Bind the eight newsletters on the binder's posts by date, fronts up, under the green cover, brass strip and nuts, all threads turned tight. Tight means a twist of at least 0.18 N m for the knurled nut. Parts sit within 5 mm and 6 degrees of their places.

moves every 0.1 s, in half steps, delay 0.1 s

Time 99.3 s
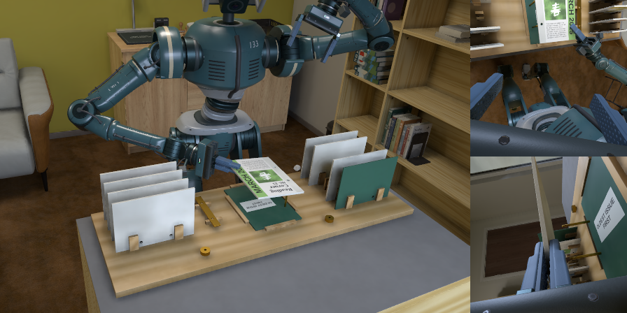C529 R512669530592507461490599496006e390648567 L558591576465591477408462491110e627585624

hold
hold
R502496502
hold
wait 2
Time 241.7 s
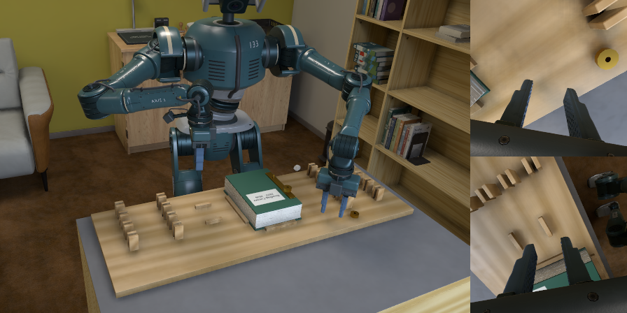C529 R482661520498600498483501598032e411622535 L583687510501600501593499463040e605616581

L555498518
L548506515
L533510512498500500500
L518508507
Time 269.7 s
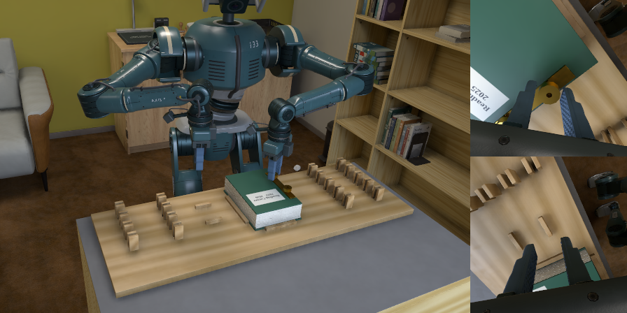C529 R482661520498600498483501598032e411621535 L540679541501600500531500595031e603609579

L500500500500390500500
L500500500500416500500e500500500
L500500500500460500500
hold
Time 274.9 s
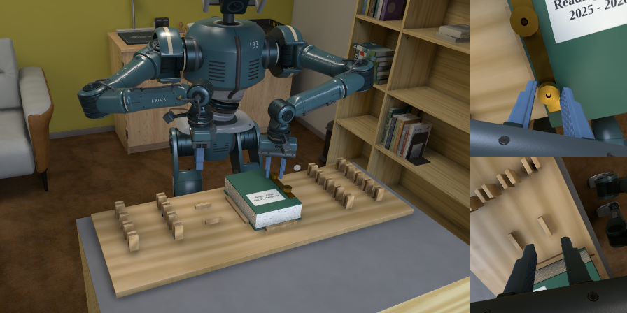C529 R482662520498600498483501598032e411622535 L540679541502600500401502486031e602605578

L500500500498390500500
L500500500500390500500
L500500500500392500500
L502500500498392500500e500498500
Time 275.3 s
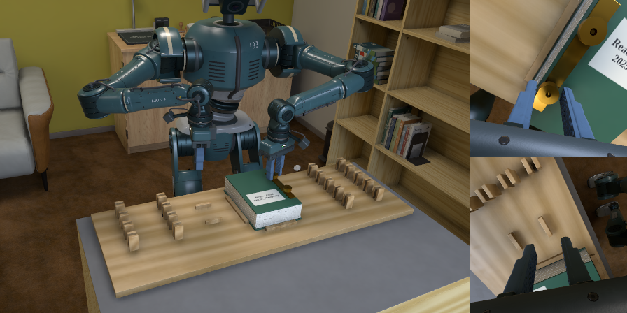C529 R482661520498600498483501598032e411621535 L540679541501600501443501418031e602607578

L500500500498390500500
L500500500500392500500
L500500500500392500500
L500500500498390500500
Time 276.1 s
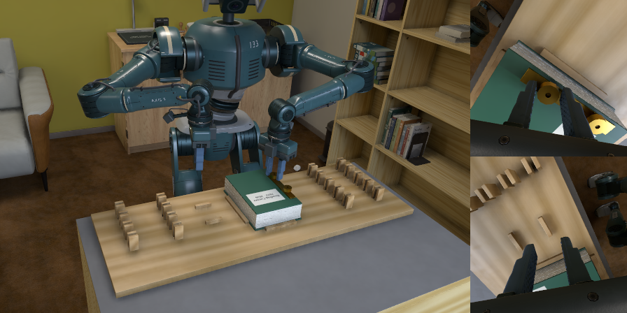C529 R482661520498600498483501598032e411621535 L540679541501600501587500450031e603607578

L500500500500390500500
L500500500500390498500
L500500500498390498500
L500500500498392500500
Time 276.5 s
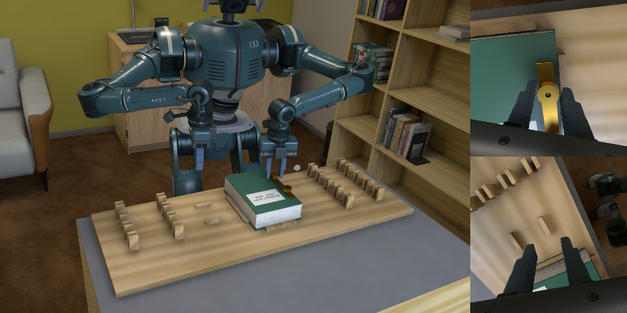C529 R482661520498600498483501598032e411621535 L540679541501600500595499531031e603608578

L500500500500392500500e500502500
L500500500500398500500
L500500500500438500500
L500500500500478500500
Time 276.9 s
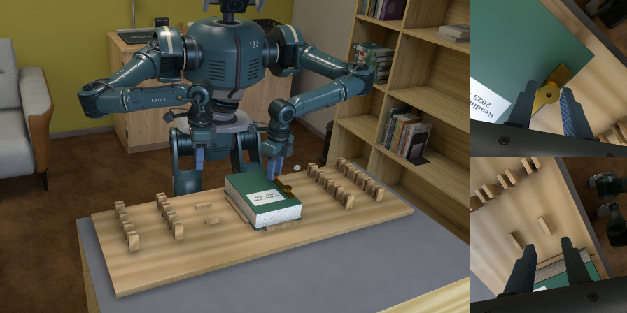C529 R482661520498600498483501598032e411621535 L540679541501600501554499584031e603609579

hold
L500500500500500500469
hold
hold
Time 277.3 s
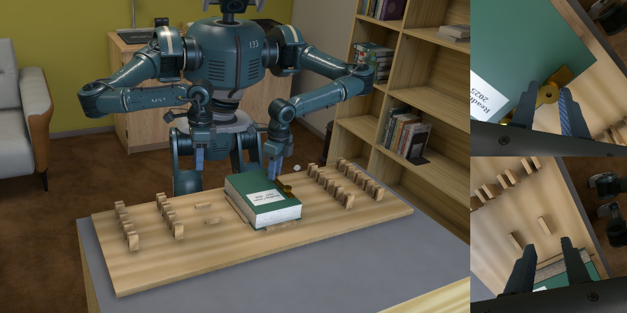C529 R482661520498600498483501598032e411621535 L540679541501600501553499585025e603609579

hold
L500500500500508500500
L500500500500548500500
L500500500500588500500
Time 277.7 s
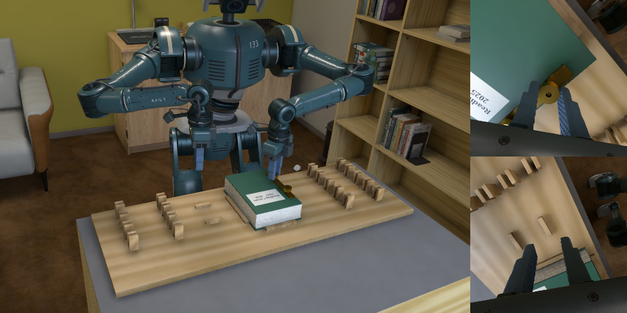C529 R482661520498600498483501598032e411621535 L540679541501600501558499581024e603609579

L500500500500606500500
L500500500500610500500e497488496
L500500500502612500500
L500500500502612500500
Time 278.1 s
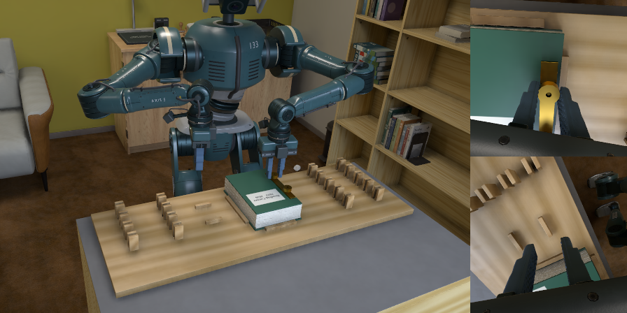C529 R482662520498600498483501598032e411621535 L540679541501600500599499515024e603608578

L500500500502610500500
L500500500500610500500
L500500500500610500500
L500500500502610500500e500490498
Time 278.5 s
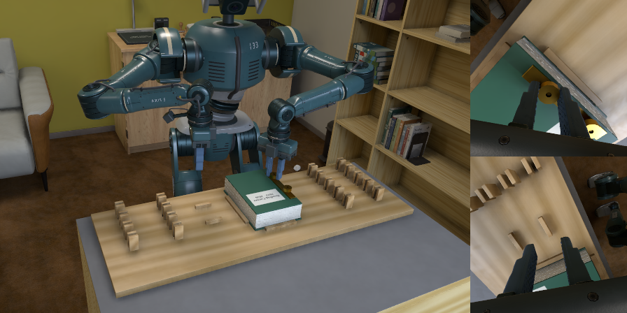C529 R482661520498600498483501598032e411622534 L540679541501600500571499430024e603608578

L500500500502612500500
L500500500502612500500
L502500500502610500500
L502500500502610500500
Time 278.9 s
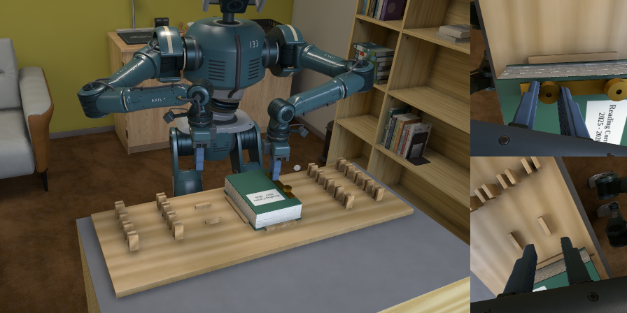C529 R482661520498600498483501598032e411621535 L540679541501600500496500400024e603606578

L502500500502612500500
L502500500502612500500
L502500500502610500500
L502500500502606498500e495490497
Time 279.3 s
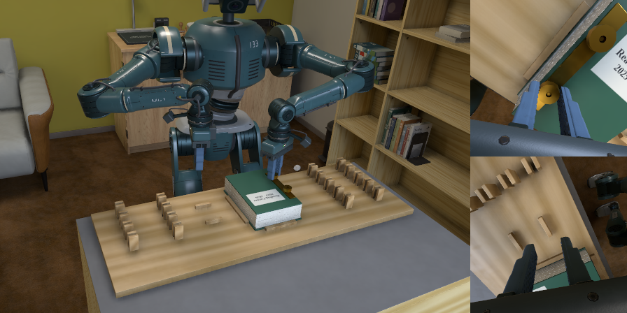C529 R482661520498600498483501598032e411621535 L540679541500600500424500435025e603606578

L500500500502580498500
L498500500502552500500
L500500500502536500500
L500500500500534500500
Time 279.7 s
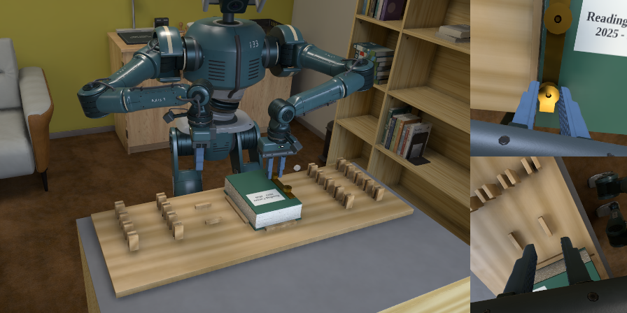C529 R482661520498600498483501598032e411621535 L540679541501600501403501474025e602605578

L500500500500534500500
L500500500500534500500
L500500500500534500500
L500500500500534500500
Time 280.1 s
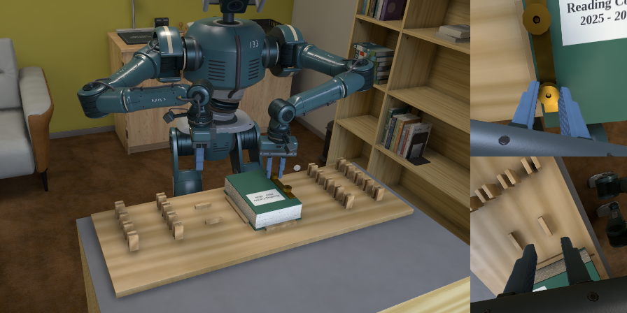C529 R482661520498600498483501598032e411621535 L540679541501600500400501499025e602605578

L500500500500534500500
L500500500500530500500
L500500500500518500500
hold
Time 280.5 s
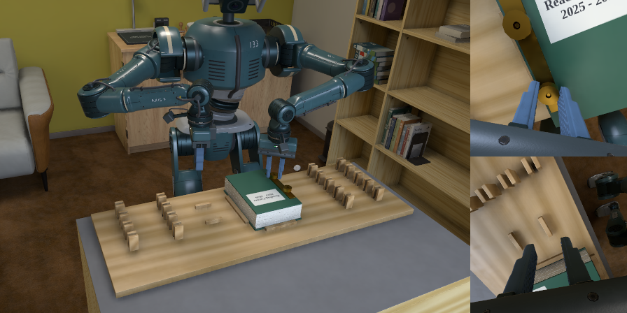C529 R482661520498600498483501598032e411621535 L540679541501600500402501518024e602605578

hold
L500500500500502500510
L500500500500502500507
hold
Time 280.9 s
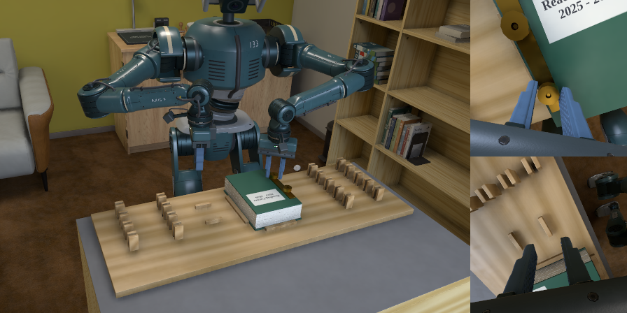C529 R482661520498600498483501598032e411621535 L540679541501600500402501519032e602605578

hold
L500500500500498500507
L500494500500480500500
L500488500500456500500
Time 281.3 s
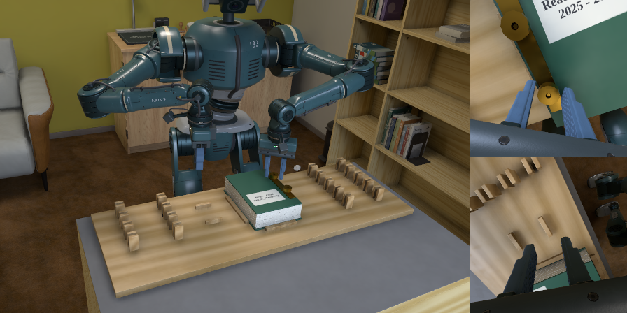C529 R482661520498600498483501598032e411621535 L540678541501600500401501513038e603605578

L500484500500430500500
L500480500500412500500e500484500
Re500502500 L503478495500404500500
L504480489500402500500
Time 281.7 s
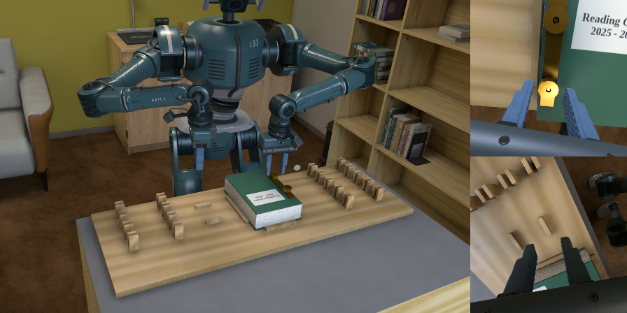C529 R482661520498600498483501598032e411621535 L540674540501600500412501453038e603603578

L509488482500402500500
L511492475500402500500e495490497
L513498473500400500500
L515500471498402498500
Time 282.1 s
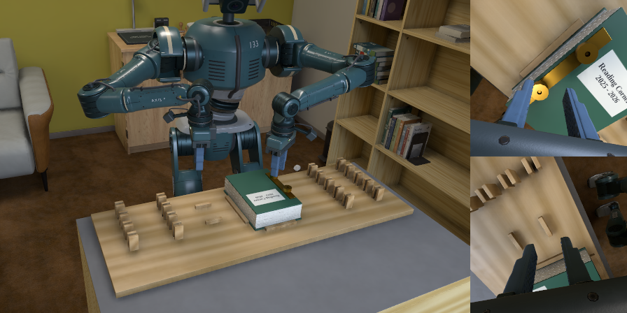C529 R482661520498600498483501598032e411621535 L542672535501600501468501405038e602602578

L513502473500402500500
L513500473500402500500
L513500471498402500500
L513500471498402498500
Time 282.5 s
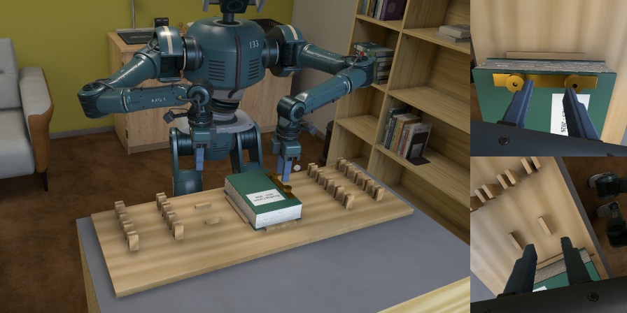C529 R482661520498600498483501598032e411621535 L545672529501600501541500409038e601603577

L513500473500404498500e491494494
L513502475500404500500e493496495
L510508480498402500500e495500497
L505514487498400500500
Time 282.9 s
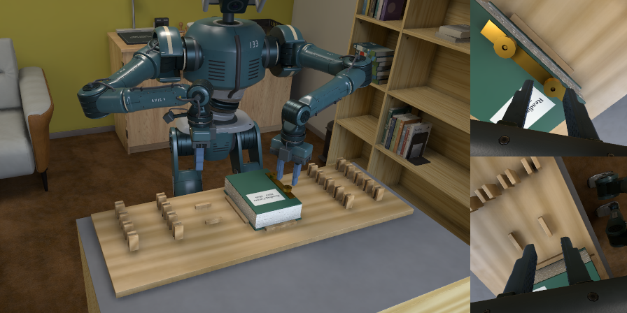C529 R482661520498600498483501598032e411621535 L548673524501600501592499460038e599602576

L503516493498402500500
L502516498500402500500
L502514500500402500500
L500514500500406498500
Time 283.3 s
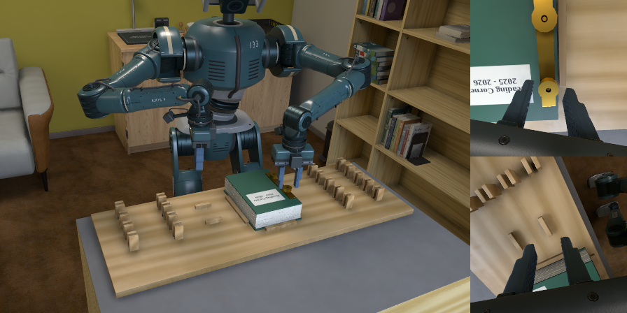C529 R482661520498600498483501598032e411621535 L548677523501600501594499534038e599604575

L500512500500422498500
L500510500498444500462
L500506500498470500500
L500502500500490500500
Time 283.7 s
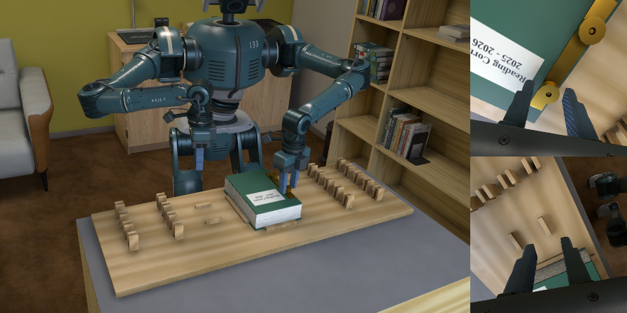C529 R482661520498600498483501598032e411621535 L549679523501600500571499571028e599605575

hold
hold
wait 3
L500500500500544500500
L500500500502588500500
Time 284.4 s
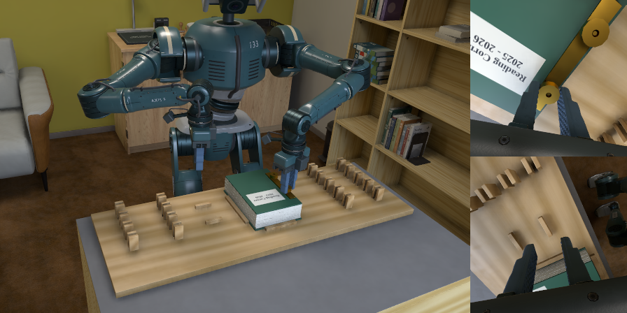C529 R482661520498600498483501598032e411621535 L548679523501600500573499568024e599605575

L500500500502602500500
L500500500502602500500e498498498
L500500500502602500500
L500500500502602500500
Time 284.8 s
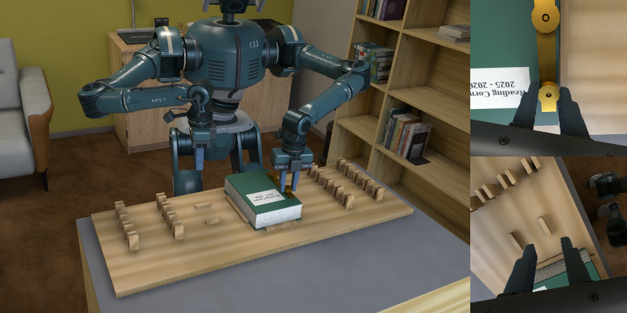C529 R482661520498600498483501598032e411621535 L548679523501600500600499498024e599605575

L500500500500604500500
L502500500500604500500
L502500500502602500500
L502500500502602500500
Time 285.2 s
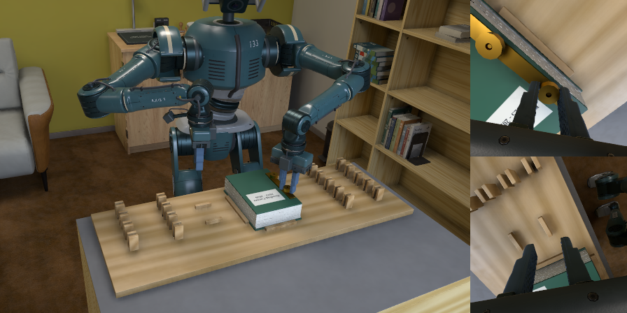C529 R482661520498600498483501598032e411621535 L548679523501600500570500428024e599606575

L502500500500604500500
L502500500502604500500e500496498
L502500500502602500500
L502500500502596500500
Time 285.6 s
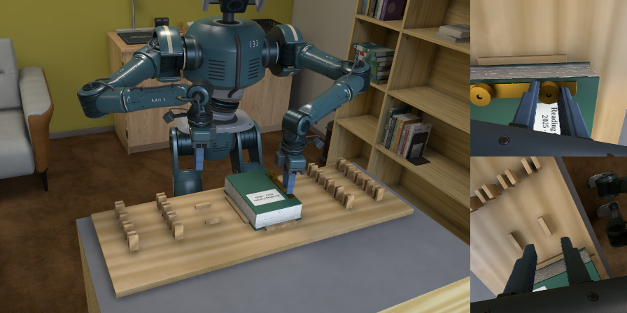C529 R482661520498600498483501598032e411621535 L548679523501600500498500400024e599606575

L502500500502572500500
L502500500502546500500
L502500500502534500500
L502500500502532500500
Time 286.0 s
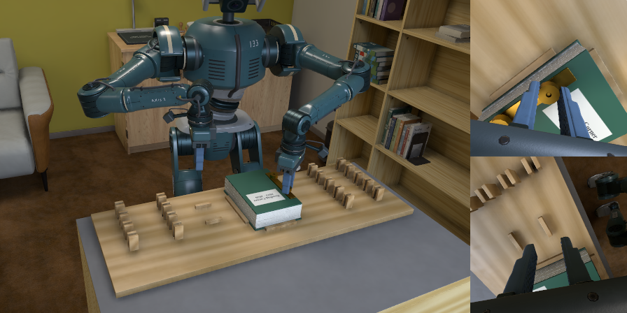C529 R482661520498600498483501598032e411621535 L548679523501600500452500412024e599606576

L502500500500532500500
L502500500500530498500
L502500500500518498500
hold
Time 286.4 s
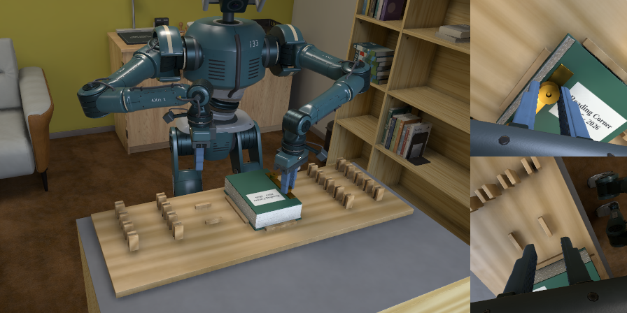C529 R482661520498600498483501598032e411621535 L548679523501600500433500426024e599607576

hold
L502500500502538500500
L502500500502570500500
L502500500500552498500
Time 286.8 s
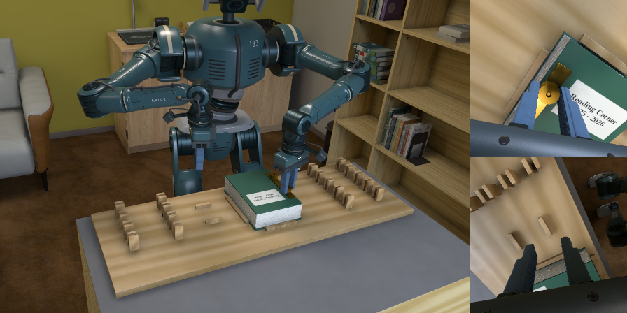C529 R482661520498600498483501598032e411621535 L548679523500600500420501440024e599607576

L502500500500520498500
hold
hold
L502500500500530498500
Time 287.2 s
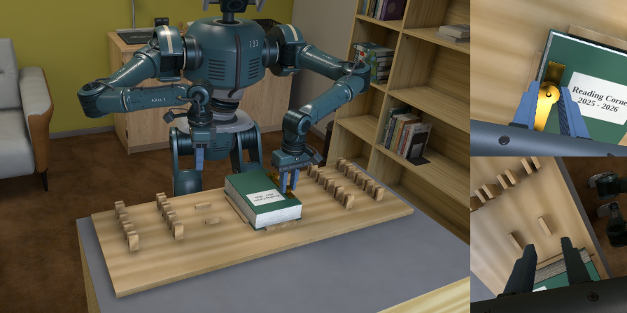C529 R482661520498600498483501598032e411621535 L548679523500600500411501454024e599607576

L502500500500554498500
L502500500502538498500
L502500500502514498500
hold
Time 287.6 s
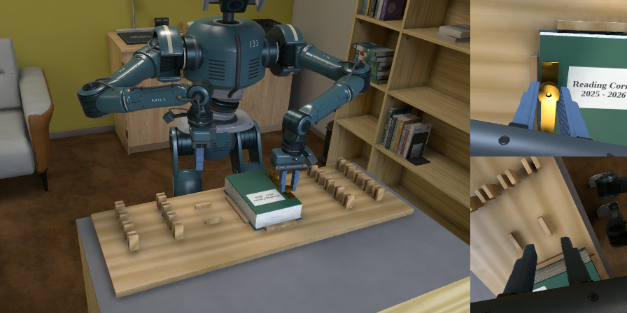C529 R482661520498600498483501598032e411621535 L548679523501600500403501477024e599607576

hold
L502500500500500500510
L502500500500500500509
hold
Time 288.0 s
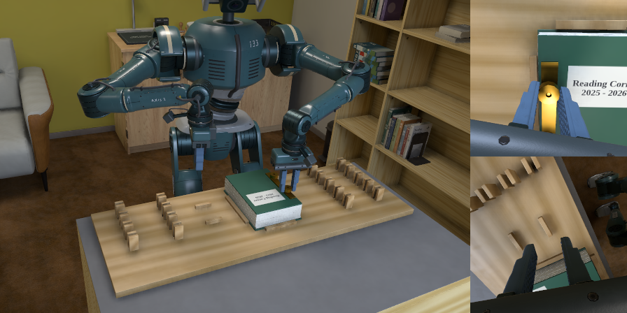C529 R482661520498600498483501598032e411621535 L549679523500600500402500478030e599607576

L498500500
L498496500500500498527
L498476500
L498454500
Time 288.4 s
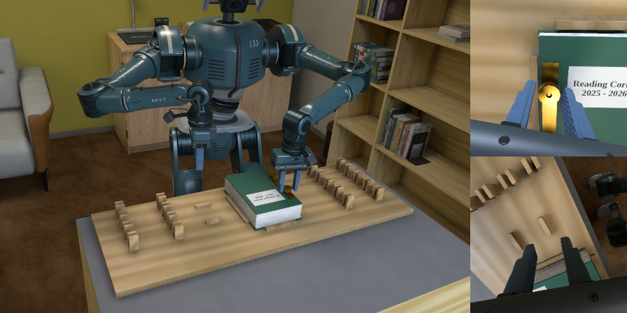C529 R482661520498600498483501598032e411621535 L549678523501600500402501478042e599606576

L502432508
L504422520e515452515
L510426541
L515438564
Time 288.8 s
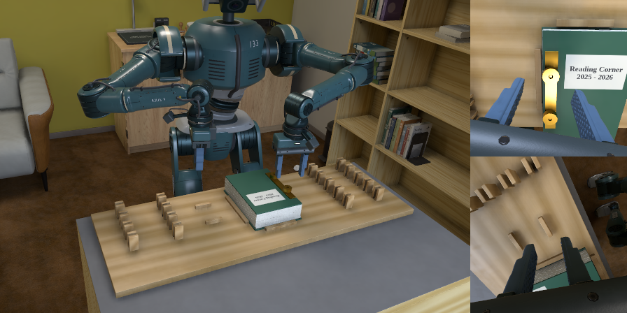C529 R482662520498600498483501598032e411621535 L549663526501600500402501478060e603597579

L520448582
L522456589
L522462591
L519464584
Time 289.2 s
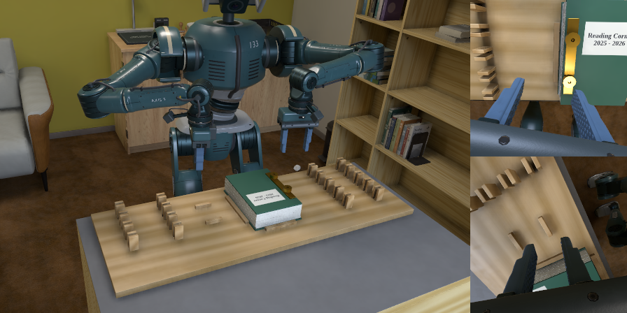C529 R482661520498600498483501598032e411621535 L554652544501600500402501478060e614592591

L516472568
L511480547
L505492524
L502498508
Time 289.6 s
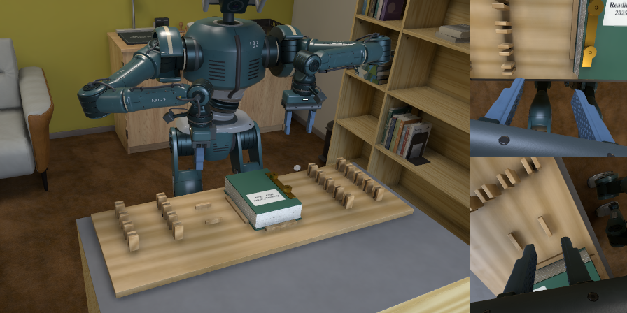C529 R482661520498600498483501598032e411621535 L556646556501600500402501478060e618590598

hold
hold
hold
hold
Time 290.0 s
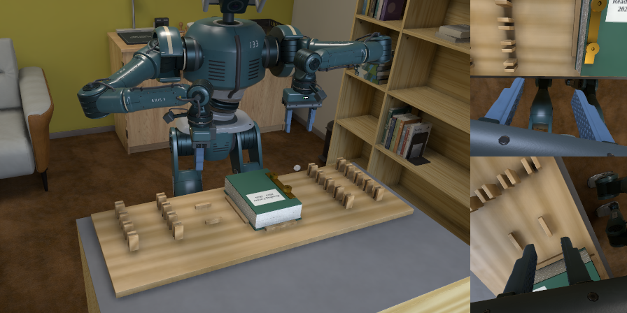C529 R482661520498600498483501598032e411621535 L557646557501600500402501478060e619590599

hold
hold
hold
hold
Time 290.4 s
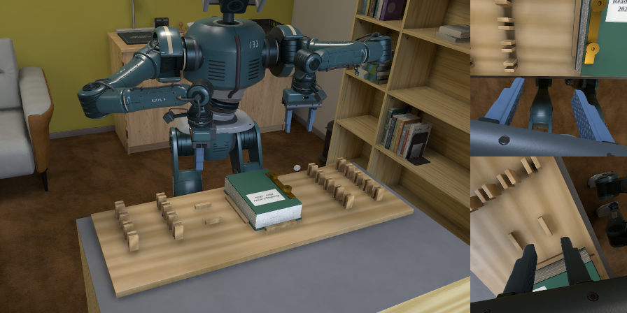C529 R482661520498600498483501598032e411621535 L557646557501600500402501478060e619590599

done
